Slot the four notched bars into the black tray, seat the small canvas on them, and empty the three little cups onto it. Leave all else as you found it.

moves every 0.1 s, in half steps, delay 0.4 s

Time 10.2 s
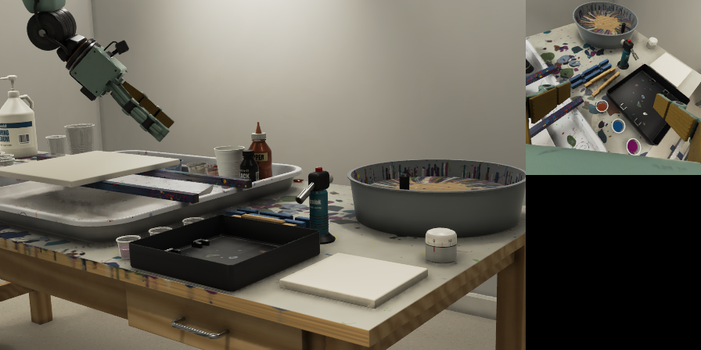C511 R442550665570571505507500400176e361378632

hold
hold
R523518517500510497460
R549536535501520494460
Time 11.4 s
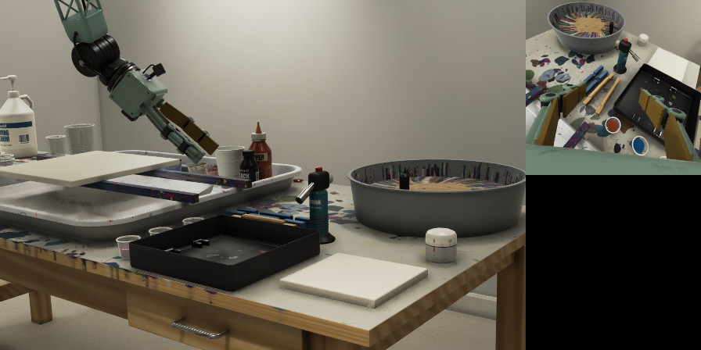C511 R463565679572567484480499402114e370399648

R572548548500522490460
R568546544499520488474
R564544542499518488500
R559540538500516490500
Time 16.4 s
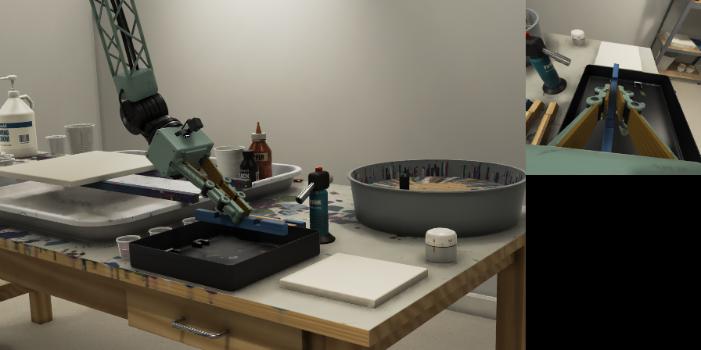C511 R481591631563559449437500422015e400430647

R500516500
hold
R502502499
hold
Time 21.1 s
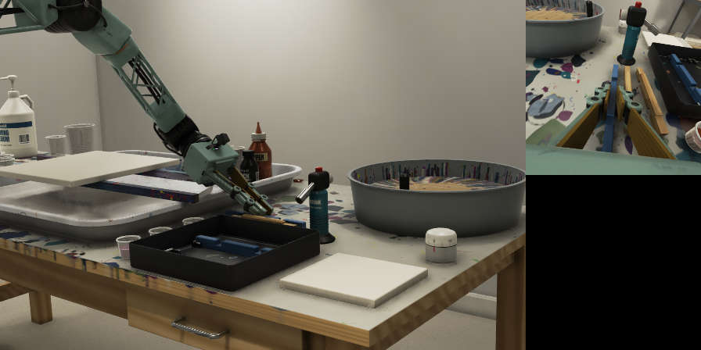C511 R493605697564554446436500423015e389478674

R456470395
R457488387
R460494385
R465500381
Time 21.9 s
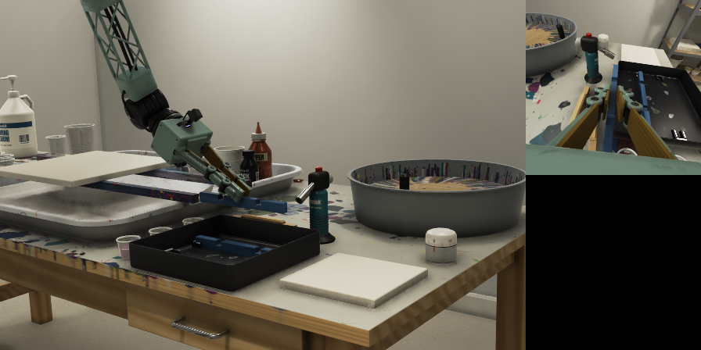C511 R480586663567554449439502421015e387438662

R468508381
R471506389
R475506404
R485506441
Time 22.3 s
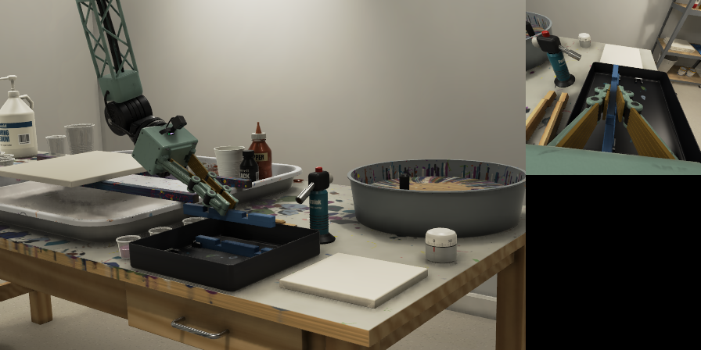C511 R473587637567554449439501421015e392429654

hold
hold
hold
hold
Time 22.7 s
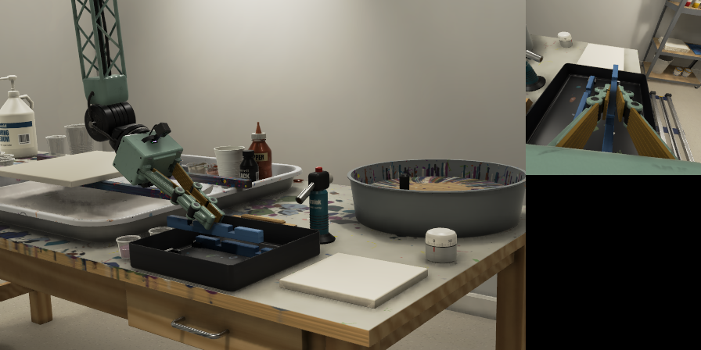C511 R467589615566555449439501421015e398426646

hold
R497530502502498499500
R495558504503500498500
R496564505502500496500
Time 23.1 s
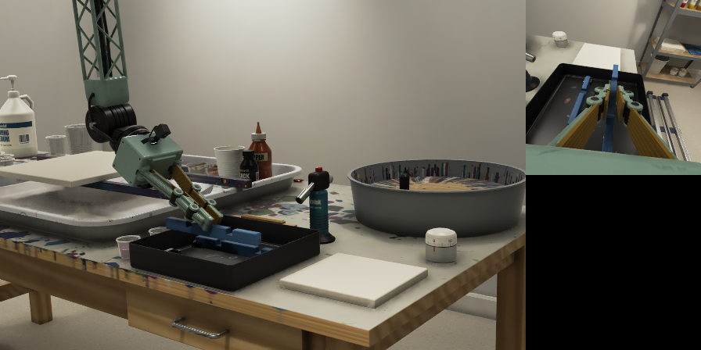C511 R467589614565554447437500422015e398426645

R497552502
R500540500
R502532499501498502512
R500518500
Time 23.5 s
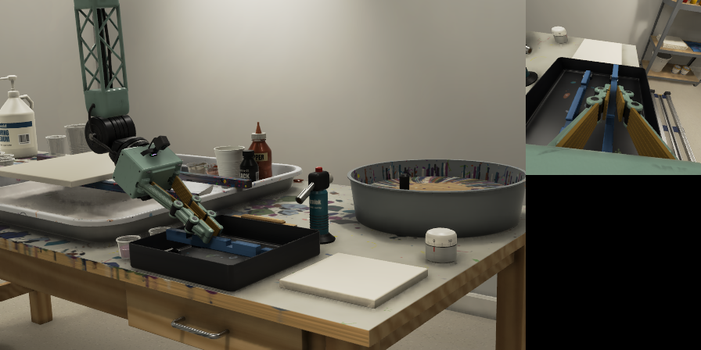C511 R467597614566554448437501422015e400432648

hold
hold
hold
hold
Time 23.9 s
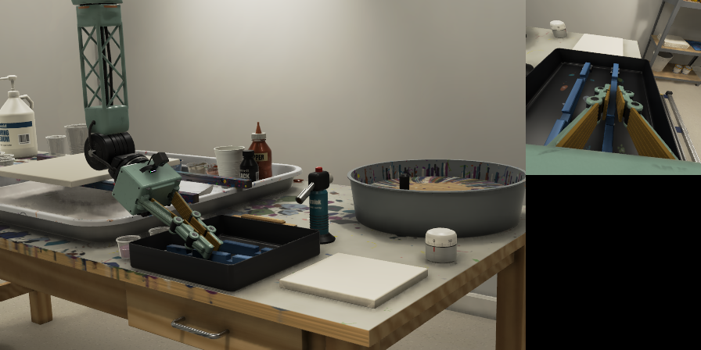C511 R466603615567553448437502422015e402441651

hold
hold
hold
R500468500
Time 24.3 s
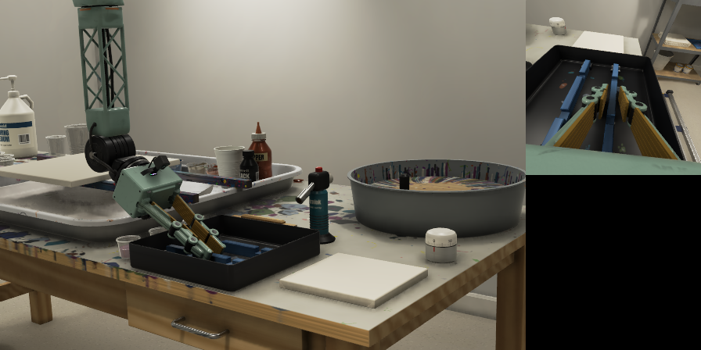C511 R466605615566554448438502422027e402442651

R502438506500500500497
R508424527
R517430552
R525454579498502501500
R531480597
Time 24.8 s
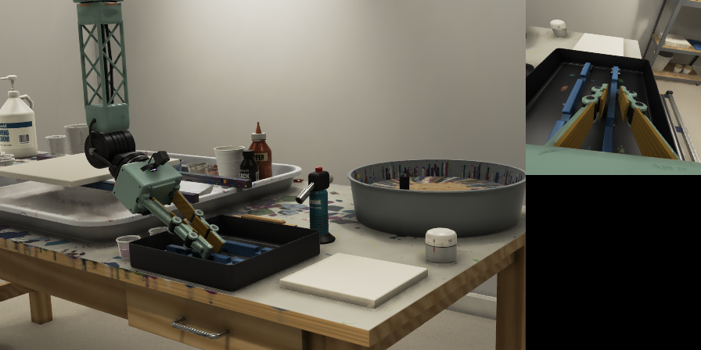C511 R467603615567554448438502422027e402440650

R535502609
R534506607500500500500
R534506607
R537508608
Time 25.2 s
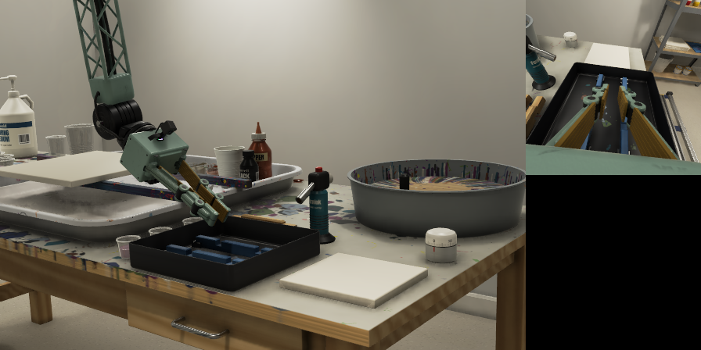C511 R470588628566555448437502422024e395427649

R537506608503496500500
R538504607
R540500605
R539502604502496499500
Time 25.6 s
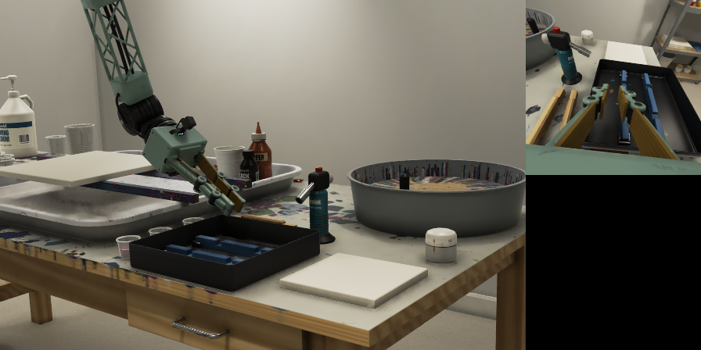C511 R478589651564555446436500423024e391434657

R536500593
R530500575502496499500
R517500542
R506500515
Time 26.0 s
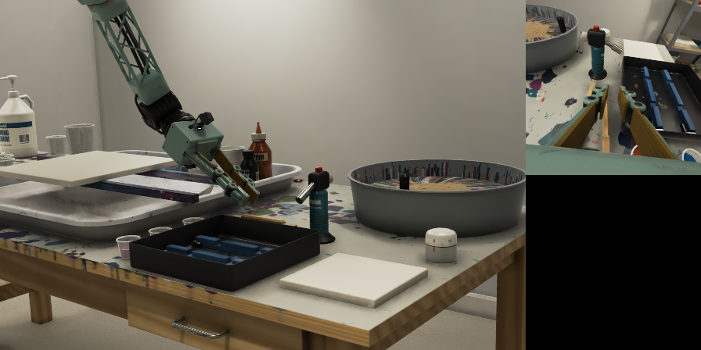C511 R485590675563557446435499424024e389445664

hold
hold
R510522490502498499500
R520544483
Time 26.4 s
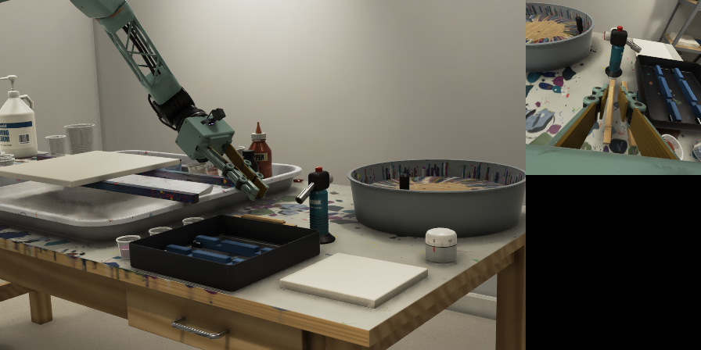C511 R490589688562557446435498424024e389455668

R518560484
R508558491
R502548496
R503534498
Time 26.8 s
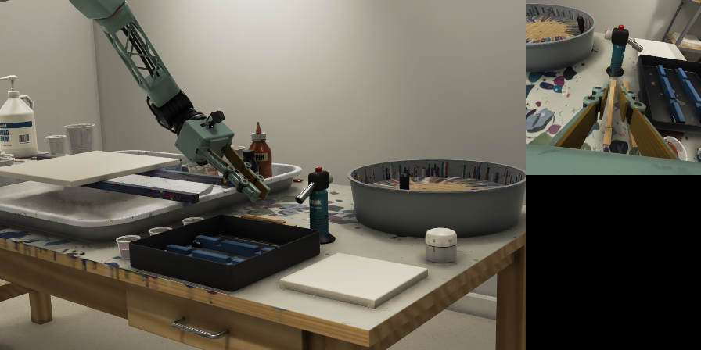C511 R491592687563557448436500423024e389456668

R500516500
hold
hold
R502498499501498502476
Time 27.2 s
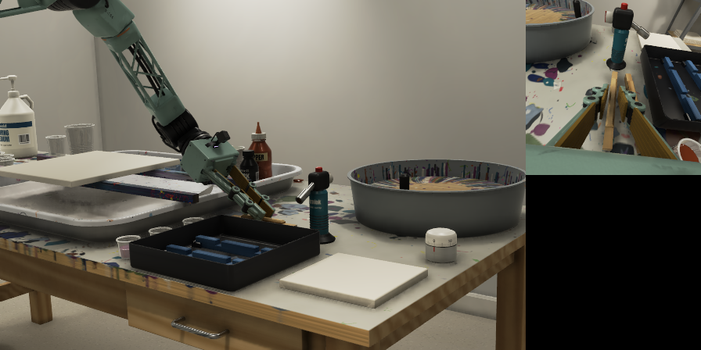C511 R493604685563557447436500423024e392466669

hold
R500500500500500500500
hold
hold
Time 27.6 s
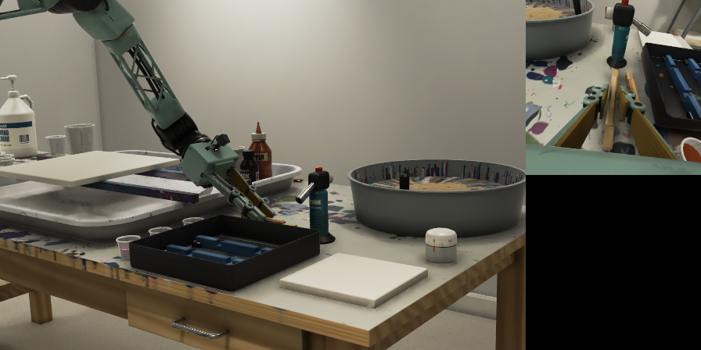C511 R493605685564557448437500423024e392467669

hold
hold
hold
R499468498500498500500
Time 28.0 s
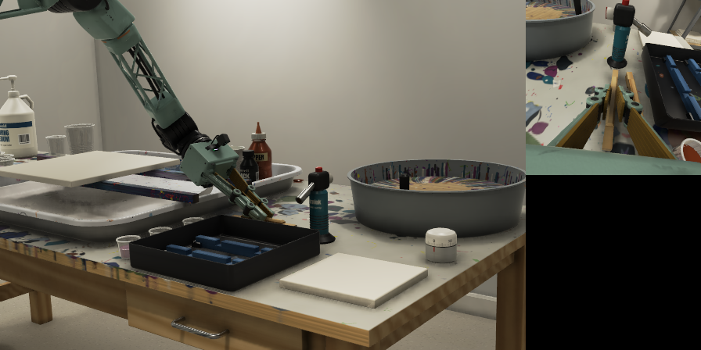C511 R493605685564557448437500422015e392467669

R497434492500494500500
R489424476501484502500
R486438458501472502500
R481458449498466501500
R479474449498464501500
R479488449497466502500
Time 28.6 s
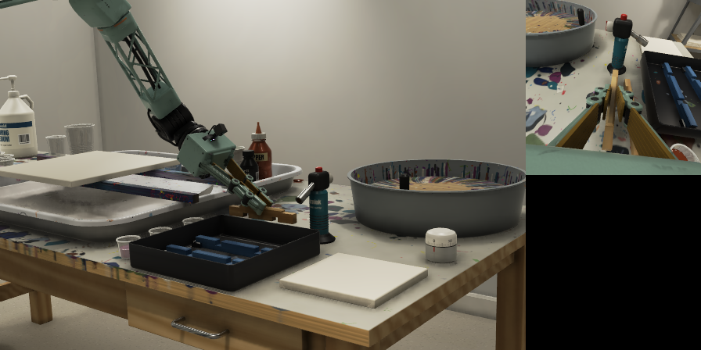C511 R493596684567557451441501419015e391459668

R482492446497466502500
R484492449500466503500
R486494448500466503500
R487494447498466501500
